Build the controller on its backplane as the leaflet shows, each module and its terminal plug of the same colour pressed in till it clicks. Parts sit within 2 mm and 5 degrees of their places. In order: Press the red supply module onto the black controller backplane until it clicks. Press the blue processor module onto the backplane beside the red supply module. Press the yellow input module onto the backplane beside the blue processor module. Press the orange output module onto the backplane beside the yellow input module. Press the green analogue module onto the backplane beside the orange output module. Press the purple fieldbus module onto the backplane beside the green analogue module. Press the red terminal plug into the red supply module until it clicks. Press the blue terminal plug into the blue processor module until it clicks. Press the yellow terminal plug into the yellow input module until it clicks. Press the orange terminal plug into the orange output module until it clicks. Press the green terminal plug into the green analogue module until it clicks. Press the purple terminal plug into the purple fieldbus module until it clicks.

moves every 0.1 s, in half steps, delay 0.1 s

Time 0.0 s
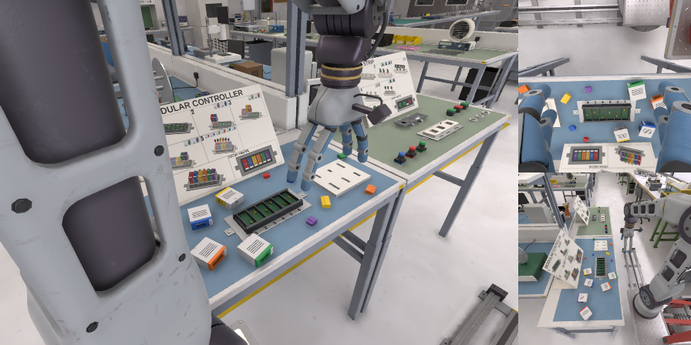C533 R527565355500600500419500442126t518426647i518574647m482574647r482426647e474475283

hold
R497494500500502500500t500504500i500496500m500496500r500504500
R493484501500506500500t500507500i500493500m500493500r500507500
R479466501500518500500t500510500i500490500m500490500r500510500
R463448503497536500500t500510500i500490500m500490500r500510500
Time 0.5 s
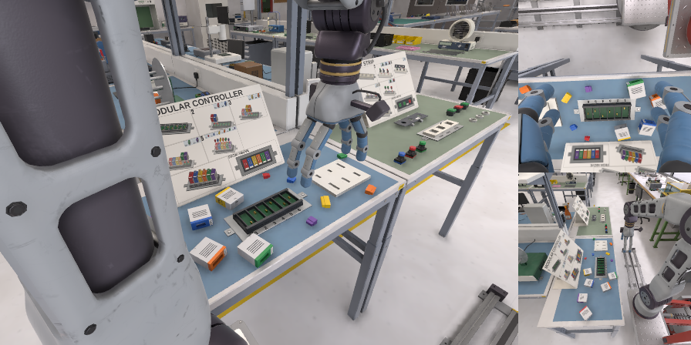C533 R525562356500600500416500447117t518433647i518566647m482566647r482434647e472475282

R445436501496554501500t500509500i500490500m500490500r500510500
R431436504494568500500t500507500i500489500m500489500r500511500
R419446504494576500500t500505500i500489500m500489500r500511500
R415462506494580500500t500505500i500489500m500489500r500511500
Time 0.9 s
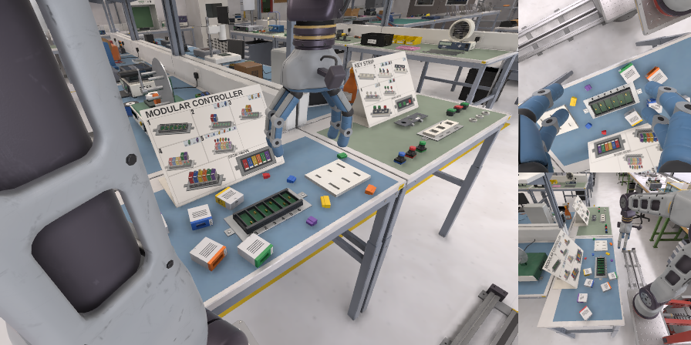C533 R512549356500600497401500489094t518444647i518554647m482554647r482446647e469475275

R414478504494580500500t500506500i500490500m500490500r500510500
R414490504493582499500t500507500i500496500m500496500r500504500
R417496504494582497500t500508500i500497500m500497500r500503500
R417500504494580497500t500501500i500494500m500494500r500506500
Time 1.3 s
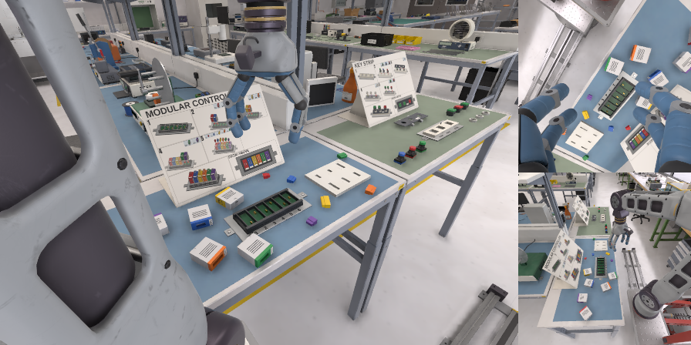C533 R492546356499600493414503551077t518453647i518545647m482545647r482455647e469476271

R415500506494580497500t500512499i500475496m500475496r500525496
R415502506493580496500t500499500i500500499m500500499r500500499
R415500503493580496500t500502500i500506500m500506500r500494500
R414502504493580496500t500502500i500509501m500509501r500491501
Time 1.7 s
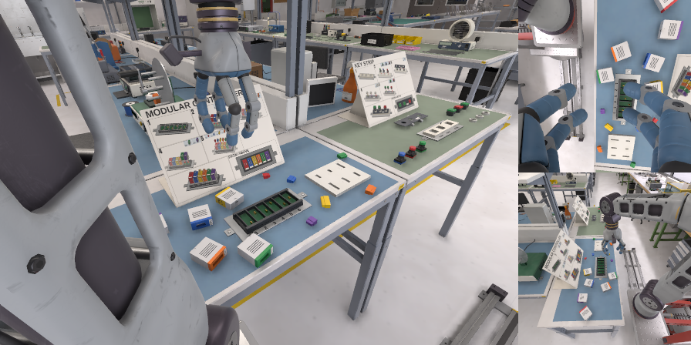C533 R475546356498599489455509589070t518455647i518541646m482541646r482459646e471476270

R415502506493582493500t500502499i500505500m500505500r500495500
R415502506493582493500t500500499i500502500m500502500r500498500
R414500504493582493500t500498500
R414500504492582492500i500502500m500502500
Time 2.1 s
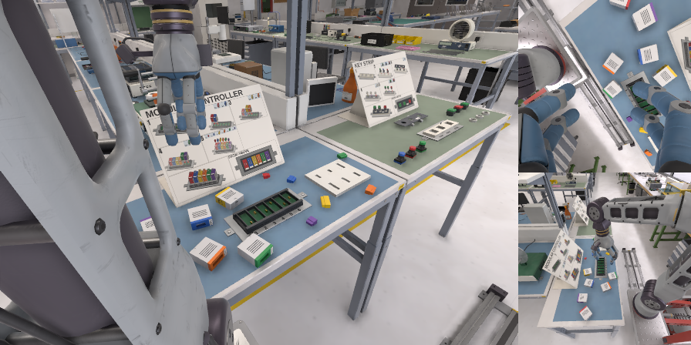C533 R457546357497599486512515598071t518456646i518543646m482543646r482457646e473475273

R412502506490582490500r500499500
R411502504492582489500
R411502504492584489500
R411502504492584489500
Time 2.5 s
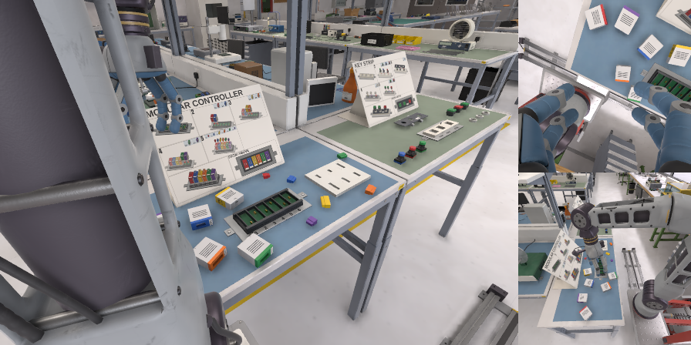C533 R442546357497598482559516579072t518456647i518544646m482544646r482456646e473475280

R409502506492586486500
R408500504492586486500
R408500504490586484500
R411500504490584484500
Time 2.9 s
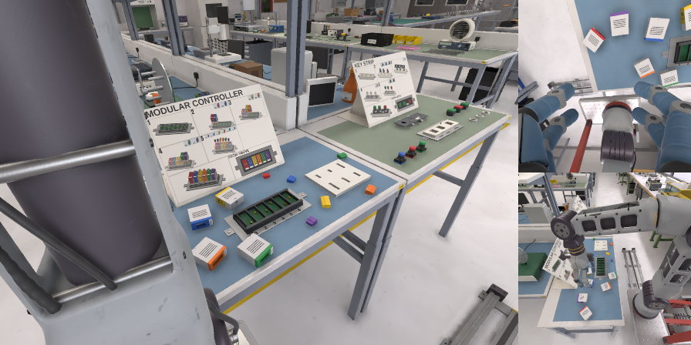C533 R423546358495598478595511530072t518456647i518544646m482544646r482456646e469475289

R419502504490576484500
R432502503493564487500
R451502501494548492500
R469500500497532494500
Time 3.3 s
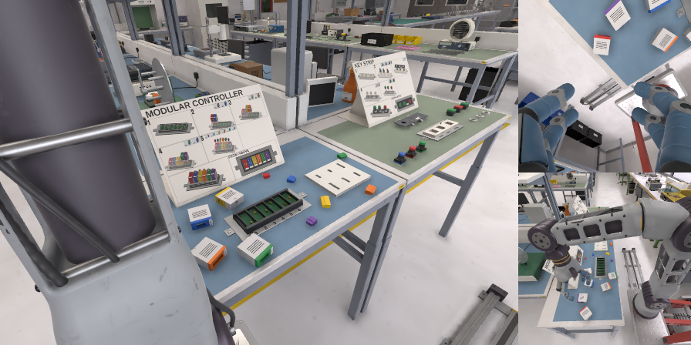C533 R409546358495597475599502484072t518456647i518544646m482544646r482456646e463476296

R484498501497516497500
R493500501499506499500
hold
hold
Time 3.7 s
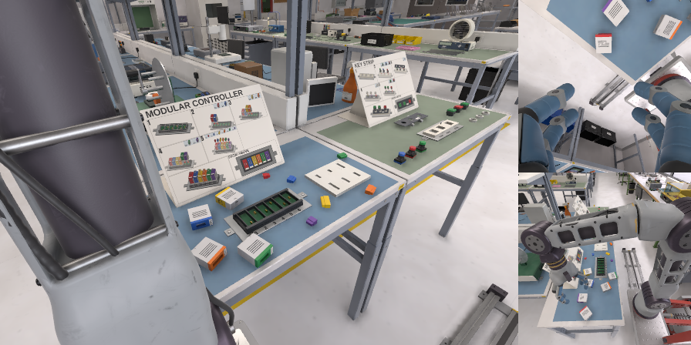C533 R407546358494597475597500477072t518456647i518544646m482544646r482456646e462477297

hold
R500504500
R500514500e500514500
R499524501e500526500
R499534501e499536501
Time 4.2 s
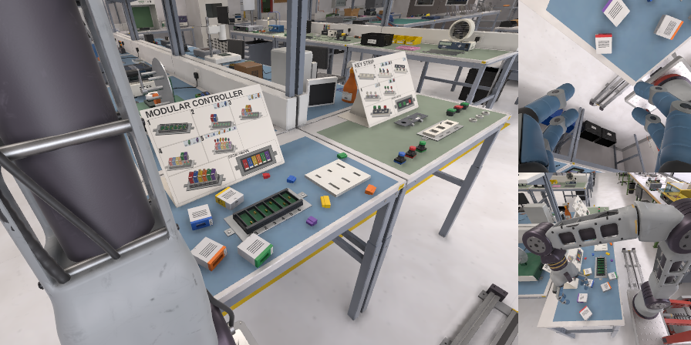C533 R406549359494597475597500477072t518456647i518544646m482544646r482456646e462479297

R500540500e500538500
R500550500e500542500
R500556500e499544501
R500554500e500544500
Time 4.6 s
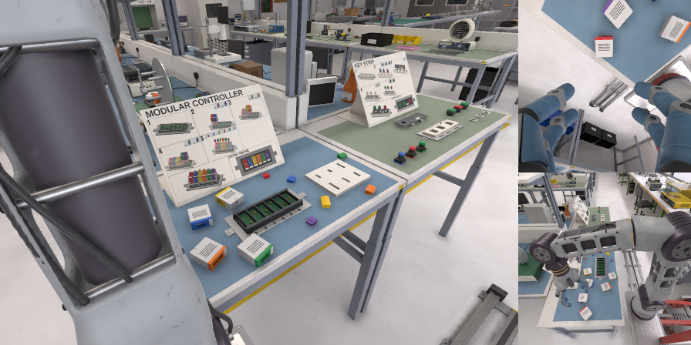C533 R406559359494597475597500477072t518456647i518544646m482544646r482456646e462487297

R500546500e500544500
R500542500e500544500
R500544500e500544500
R500546500e500544500
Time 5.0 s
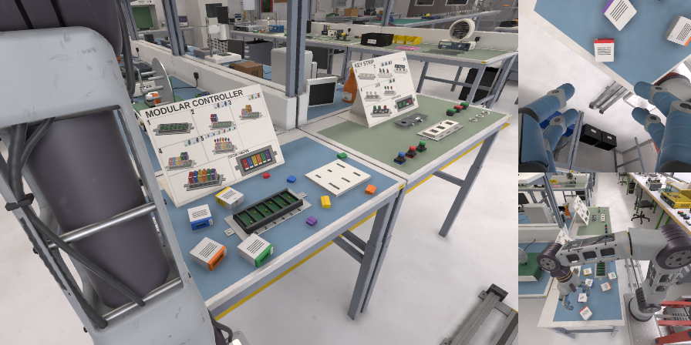C533 R406568359494597475597500477072t518456647i518544646m482544646r482456646e462497297

R501546499e501544499
R501542499e501544499
R501542499e501544499
R500546500e500544500
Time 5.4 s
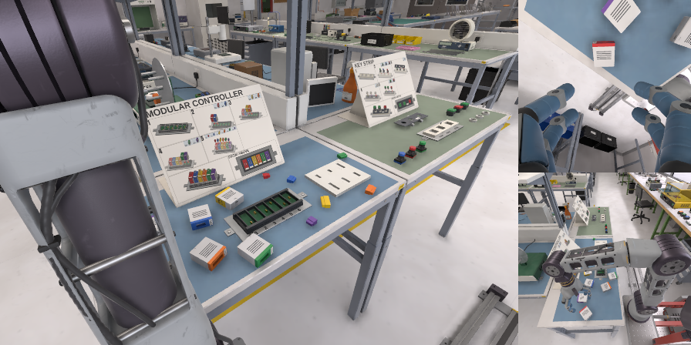C533 R407577358494597475597500477072t518456647i518544646m482544646r482456646e462506297

R500546500e500544500
R500544500e500544500
R500540500e501544499
R500542500e501544499
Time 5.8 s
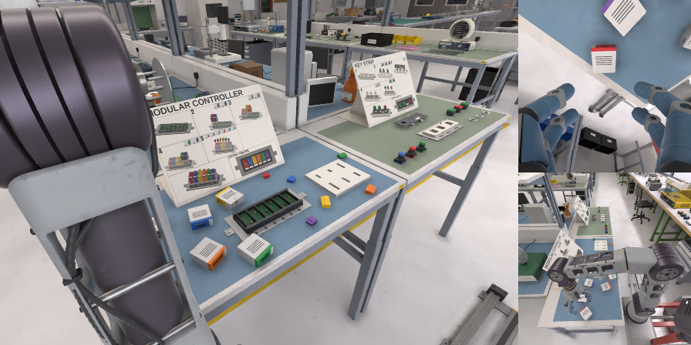C533 R407588358494597475597500477072t518456647i518544646m482544646r482456646e462515297

R500544500e501544499
R501544499e501544499
R501542499e501544499
R500542500e501544499
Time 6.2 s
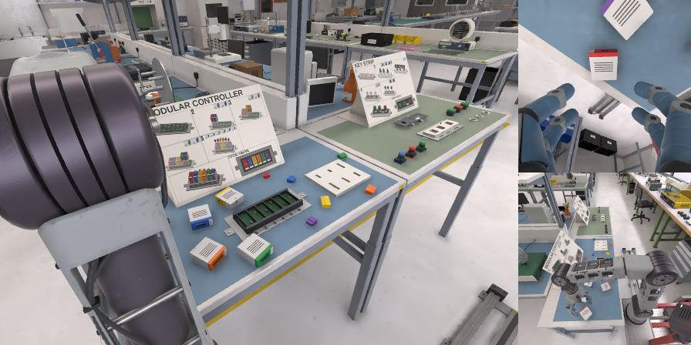C533 R407596358494597475597500477072t518456647i518544646m482544646r482456646e462524297

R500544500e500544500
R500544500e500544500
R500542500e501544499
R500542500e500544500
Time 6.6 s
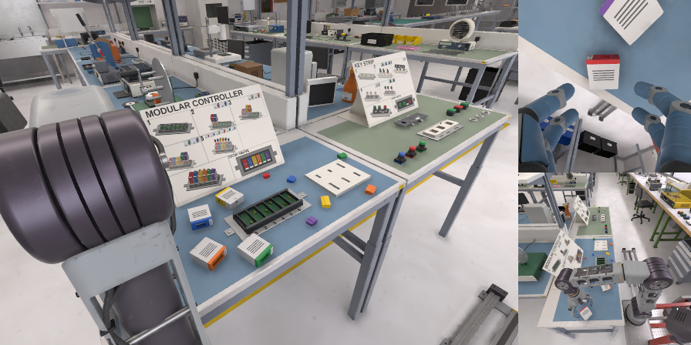C533 R407605358494597475597500477072t518456647i518544646m482544646r482456646e462533297

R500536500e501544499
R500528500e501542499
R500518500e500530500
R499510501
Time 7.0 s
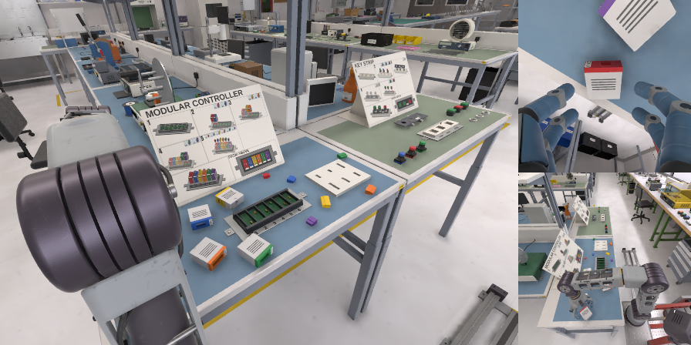C533 R407610358494597475597500477072t518456647i518544646m482544646r482456646e462541297

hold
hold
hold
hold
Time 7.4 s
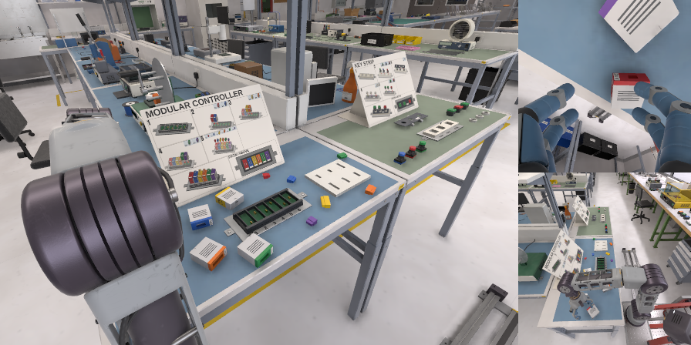C533 R407611358494597475597500477072t518456647i518544646m482544646r482456646e462541297

hold
hold
R507500493500502500500
R517500486500506500500
R531500475500510500500
